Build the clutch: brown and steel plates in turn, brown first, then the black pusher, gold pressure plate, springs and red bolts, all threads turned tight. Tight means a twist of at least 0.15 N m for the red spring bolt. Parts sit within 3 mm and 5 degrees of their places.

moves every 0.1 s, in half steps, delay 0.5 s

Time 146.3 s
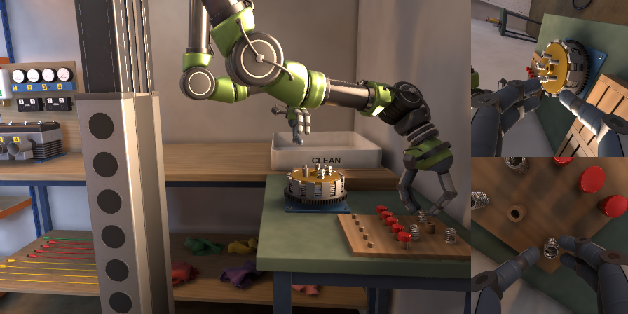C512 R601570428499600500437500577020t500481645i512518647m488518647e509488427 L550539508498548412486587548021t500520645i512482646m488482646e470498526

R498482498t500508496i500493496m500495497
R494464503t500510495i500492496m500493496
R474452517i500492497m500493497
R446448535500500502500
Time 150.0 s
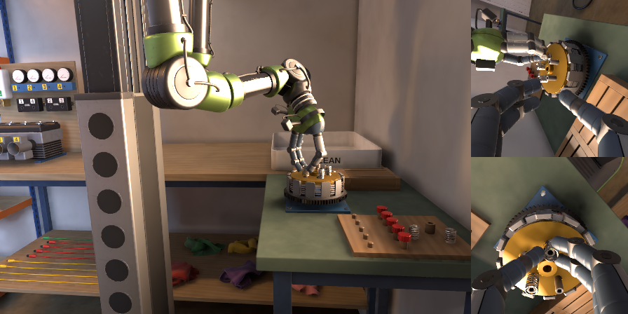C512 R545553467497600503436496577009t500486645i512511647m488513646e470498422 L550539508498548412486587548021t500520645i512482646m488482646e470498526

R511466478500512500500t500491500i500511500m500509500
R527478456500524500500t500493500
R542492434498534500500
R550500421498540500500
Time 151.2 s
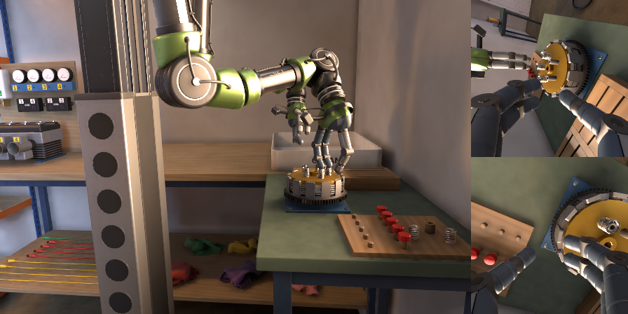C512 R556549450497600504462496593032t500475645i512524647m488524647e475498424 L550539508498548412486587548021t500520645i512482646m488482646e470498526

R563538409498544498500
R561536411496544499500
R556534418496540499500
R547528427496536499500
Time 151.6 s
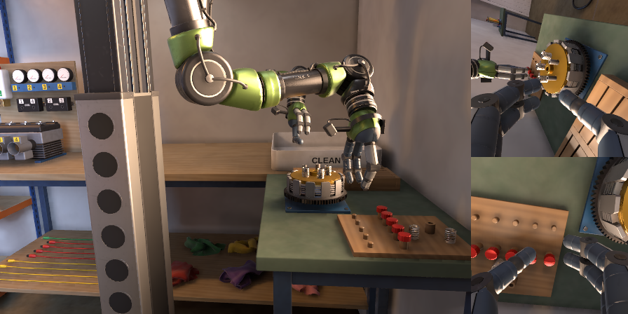C512 R569554432499600502492498600032t500475645i512524647m488524647e484497424 L550539508498548412486587548021t500520645i512482646m488482646e470498526

R530518452498524498500
hold
hold
hold
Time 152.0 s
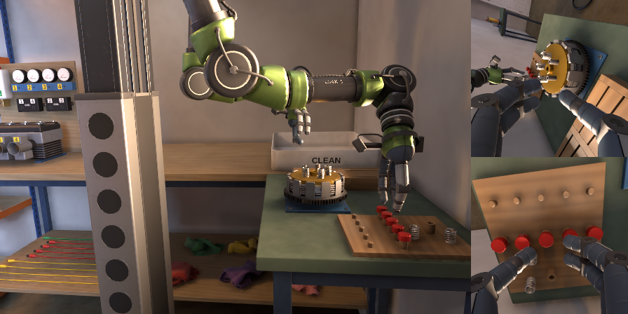C512 R581561416499600501519499598032t500475645i512524647m488524647e497493423 L550539508498548412486587548021t500520645i512482646m488482646e470498526

hold
hold
R498514500t500505500i500494499m500495500
R498526500
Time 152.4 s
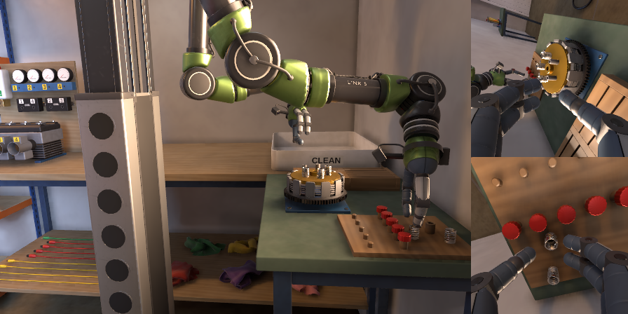C512 R586565408500600500532500595032t500475645i512524647m488524647e507489421 L550539508498548412486587548021t500520645i512482646m488482646e470498526

R498532500i500494500m500495500
R498528500t500505500i500495500m500495500
Ri500495500m500495500
Rt500504500i500495500m500495500
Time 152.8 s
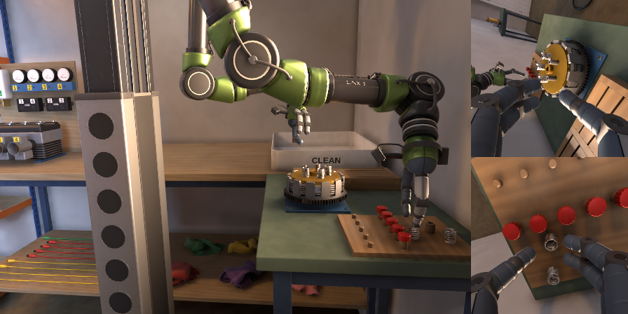C512 R586565408500600500532500595031t500475645i512524647m488524647e507490421 L550539508498548412486587548021t500520645i512482646m488482646e470498526

R498500500t500505500i500495500m500495500
Ri500495500m500495500
Rt500499500i500495500m500499500
R498496500t500502499i500498499m500498499
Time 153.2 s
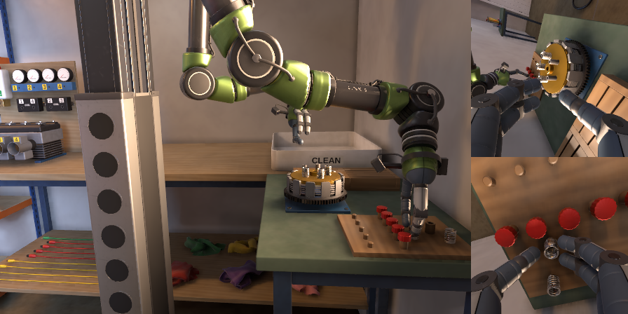C512 R586570408500600500532500595019t500481645i512517647m488517647e509489421 L550539508498548412486587548021t500520645i512482646m488482646e470498526

R498482498t500506497i500497498m500496498
R498466500500498500500t500510496i500496497m500494497
R498458512500488500500t500507497i500496498m500495498
R497462527500476500500t500506498
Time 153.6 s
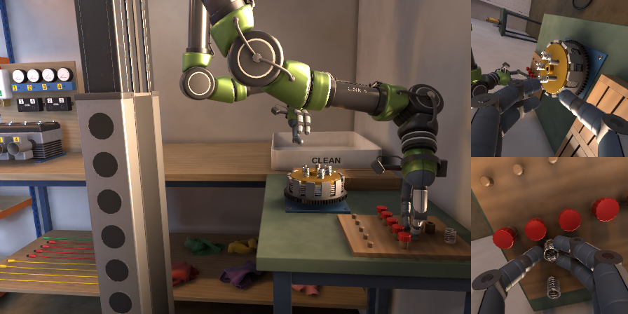C512 R586570408500600500532500595011t500485646i512513647m488513647e509489421 L550539508498548412486587548021t500520645i512482646m488482646e470498526

R492464543500466500500m500494498
R489460554502460500500
R480458565502458502500
R475456574502456502500t500506498
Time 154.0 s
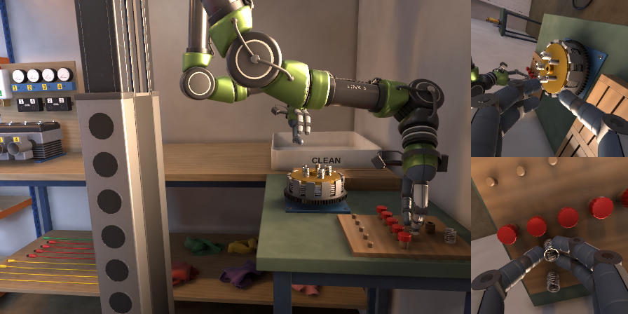C512 R586567408500600500531500595009t500486644i512512646m488513646e508489421 L550539508498548412486587548021t500520645i512482646m488482646e470498526

R468458583500456500500t500507498
R463460589502456500500i500495499m500493498
R458460596502458500500
R452462599502458502500i500494498m500492497
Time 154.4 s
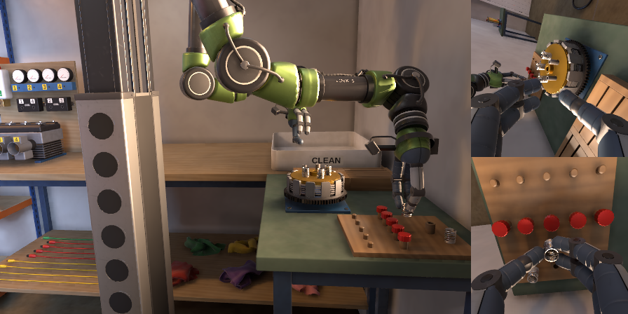C512 R585560416500600500511500599009t500486645i512512646m488513646e503491423 L550539508498548412486587548021t500520645i512482646m488482646e470498526

R449464601502458502500t500508497
R447468604502456502500
R447472604502456502500
R447476602502456500500
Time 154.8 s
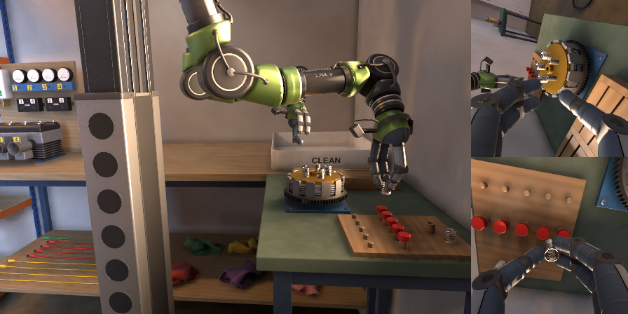C512 R580553430499600501485499599009t500486645i512512646m488513647e494494426 L550539508498548412486587548021t500520645i512482646m488482646e470498526

R446482598502458502500
R448488596504458501500
R451494589504458501500
R456502580502456502500
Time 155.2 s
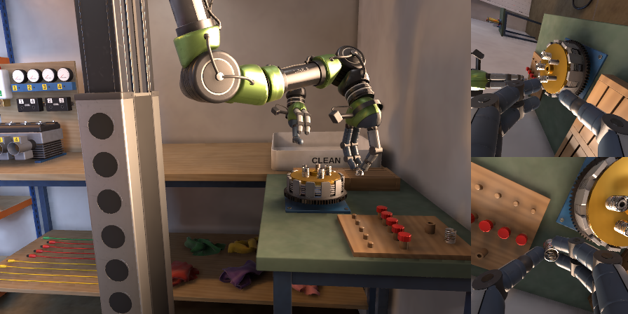C512 R571547448499600501460498591009t500486645i512511646m488513646e487496428 L550539508498548412486587548021t500520645i512482646m488482646e470498526

R464508567502460500500
R470514552502464500500
R482512531502476500500
R490506513
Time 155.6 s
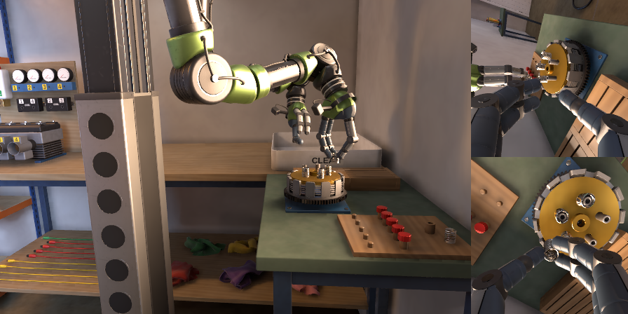C512 R562544466498600502437497578009t500486645i512511646m488513646e482497429 L550539508498548412486587548021t500520645i512482646m488482646e470498526

hold
hold
hold
hold
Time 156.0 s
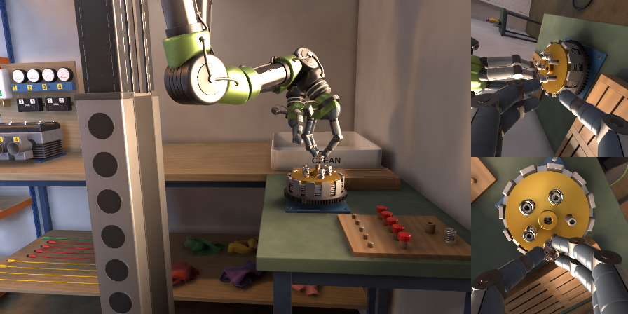C512 R556546478497600502421497561009t500486645i512511646m488513646e480497430 L550539508498548412486587548021t500520645i512482646m488482646e470498526

R498502498502500500500
R498508500502500498500
R498516500
R498524498
R498530498
R498530498
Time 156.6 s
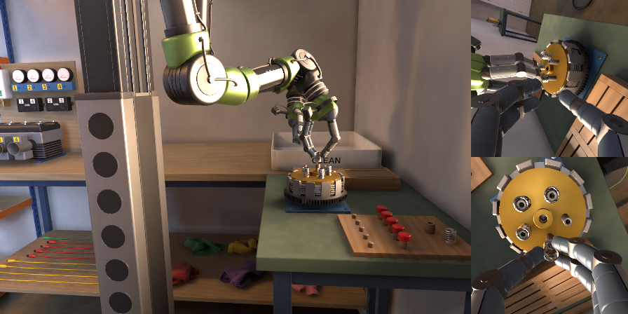C512 R556546479497600502419496558009t500486645i512511646m488513646e479497430 L550539508498548412486587548021t500520645i512482646m488482646e470498526

R498520498
hold
hold
hold
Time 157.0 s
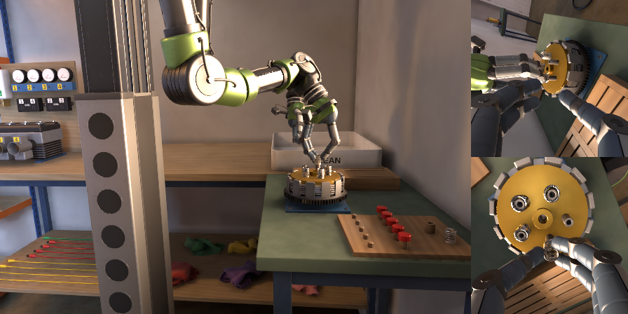C512 R556549479498600503419497558009t500486645i512511646m488513646e479497430 L550539508498548412486587548021t500520645i512482646m488482646e470498526

R498500498t500506498i500496498m500494498
Rt500502499i500498499m500498499
R498496500t500499500i500501500m500501500
R498490500t500498500i500502500m500502500
